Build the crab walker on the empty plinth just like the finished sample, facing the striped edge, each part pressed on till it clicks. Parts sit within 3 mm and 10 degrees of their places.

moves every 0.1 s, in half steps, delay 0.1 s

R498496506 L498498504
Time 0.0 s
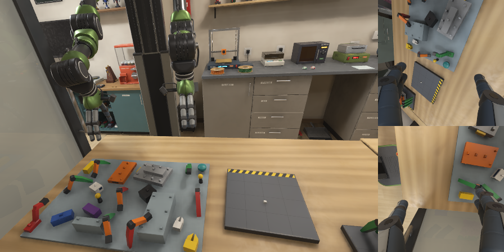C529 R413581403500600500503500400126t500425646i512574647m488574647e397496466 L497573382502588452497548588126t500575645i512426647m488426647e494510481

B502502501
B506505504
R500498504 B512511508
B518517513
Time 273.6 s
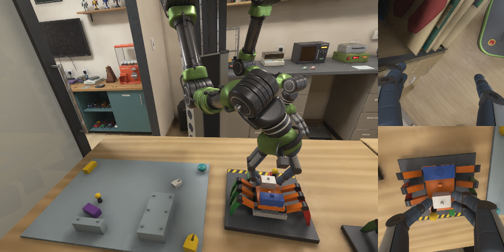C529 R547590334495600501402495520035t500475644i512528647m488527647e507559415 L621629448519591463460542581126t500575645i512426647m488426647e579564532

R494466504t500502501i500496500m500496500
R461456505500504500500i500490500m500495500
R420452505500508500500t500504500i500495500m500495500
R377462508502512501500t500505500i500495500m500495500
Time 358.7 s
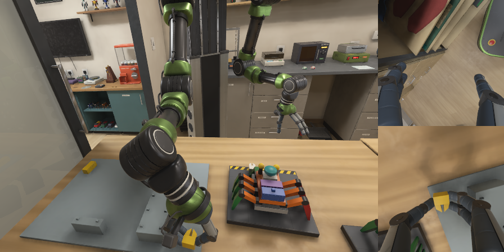C529 R496605307495600502406495533021t500482644i512520646m488520646e489550398 L621629448519591463460542581126t500575645i512426647m488426647e579564532

hold
hold
R501474503
R503444503
R511402509
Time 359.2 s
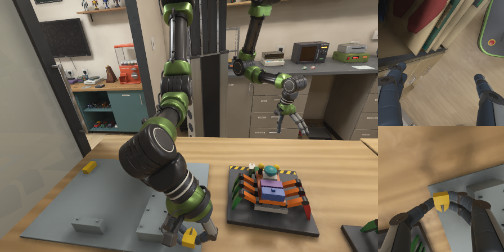C529 R496604307495600503406495533021t500482644i512520646m488520646e489550398 L621629448519591463460542581126t500575645i512426647m488426647e579564532

R524372521
R548364540
R572372561502498501500
R596400580501496503500
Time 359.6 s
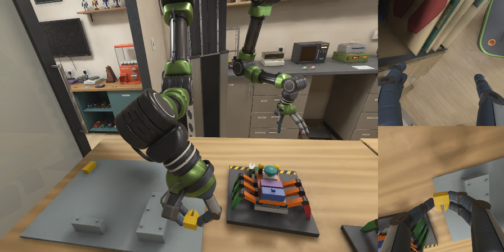C529 R499587309495600502406495533021t500482644i512520646m488520646e490550398 L621629448519591463460542581126t500575645i512426647m488426647e579564532

R614428594
R625456604501496503500
R632476608502496501500
R634488609502496501500
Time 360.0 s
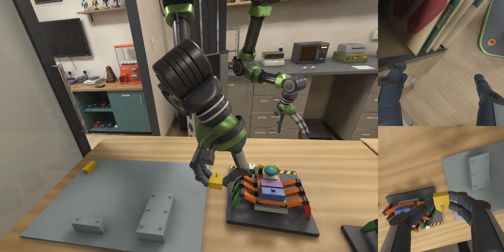C529 R515573322494600501405494532021t500482644i512520646m488520646e497554405 L621629448519591463460542581126t500575645i512426647m488426647e579564532

R634496609502496501500
R634504609502496501500
R634512609502494501500
R628530607
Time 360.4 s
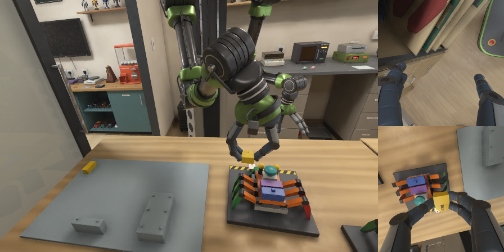C529 R536572339493600502405493529021t500482644i512520646m488520646e505559415 L621629448519591463460542581126t500575645i512426647m488426647e579564532

R621552599500496500500
R603586585500496500500
R580612567t500530484i500471486m500473488
R550620545
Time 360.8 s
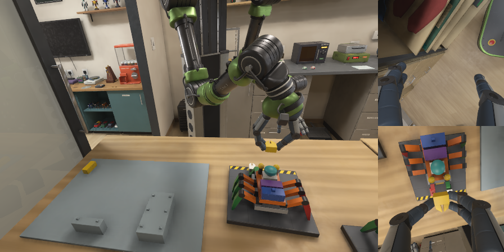C529 R556579354492600502404492527021t500482644i512520646m488520646e509563426 L621629448519591463460542581126t500575645i512426647m488426647e579564532

R528610527
R512586514
R502562505
R499536502
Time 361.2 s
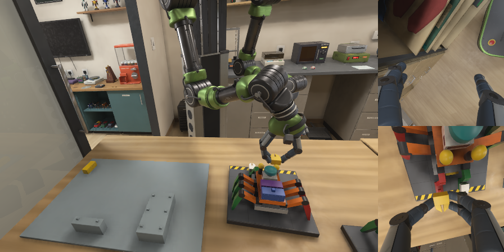C529 R562597360492600502404491526021t500482644i512519646m488520646e507565434 L621629448519591462460542581126t500575645i512426647m488426647e579564532

R499520502
hold
R499504502
hold
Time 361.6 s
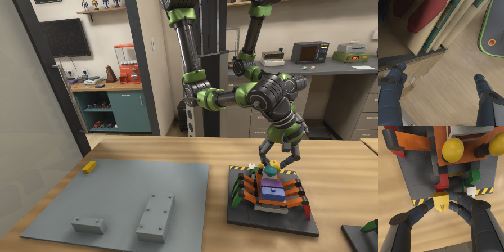C529 R562602360492600502404492526021t500482644i512519646m488520646e507566435 L621629448519591462460542581126t500575645i512426647m488426647e579564532

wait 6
R497500501
hold
hold
R497500501
R496500498
R496502500
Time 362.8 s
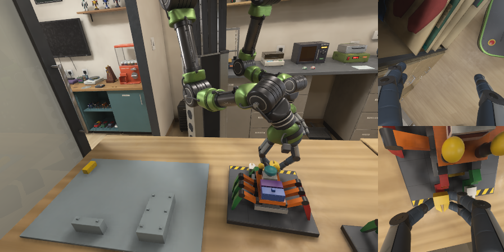C529 R562602360492600502404492526021t500482644i512519646m488520646e506566435 L621629448519591462460542581126t500575645i512426647m488426647e579564532

R497504501
R498506504t500530485
R500508504
R501508503
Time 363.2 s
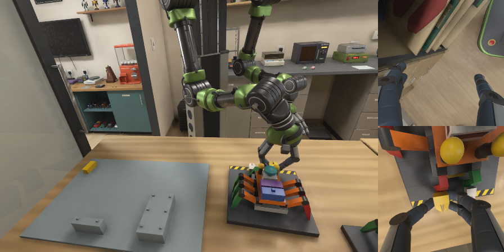C529 R562603359492600502404492526021t500482644i512519646m488520646e506566435 L621629448519591462460542581126t500575645i512426647m488426647e579564532

R499508502
hold
hold
hold
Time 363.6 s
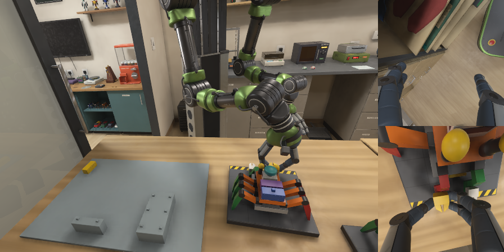C529 R562604360492600502404492526021t500482644i512519646m488520646e506566435 L621629448519591462459542581126t500575645i512426647m488426647e579564532

R499500502
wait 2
R497508501
R497518501
R497524501
R497528501
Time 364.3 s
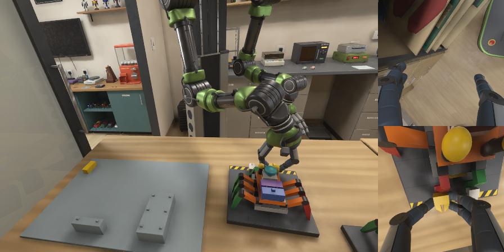C529 R562605360492600502404492526021t500482644i512519646m488520646e506566436 L621629448519591462460542581126t500575645i512426647m488426647e579564532

R497528501502500501500
Rt500532482i500473488m500474489
R497514501
R497502501
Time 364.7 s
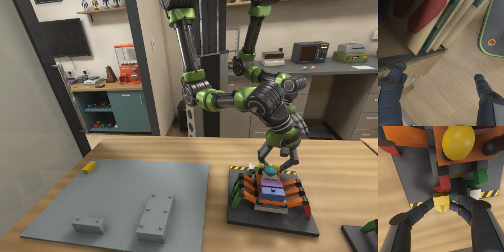C529 R562606360493600501404493526021t500482643i512520646m488520645e506566435 L621629449519591462460542581126t500575645i512426647m488426647e579564532

R497496501
R497492501
hold
R497492501
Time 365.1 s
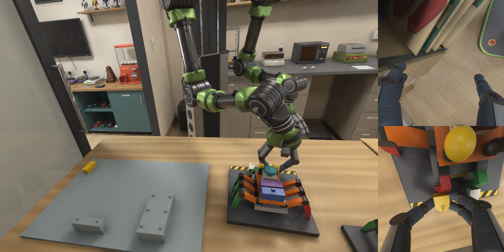C529 R562605360492600502404492526021t500482643i512520646m488520646e506566435 L621629448519591462459542581126t500575645i512426647m488426647e579564532

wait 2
R497496501t500524488i500478491m500480492
R497498501t500509497i500492498m500493498
Rt500499500i500501500m500501500
Rt500498500i500502500m500502500
Rt500498500i500503500m500503500
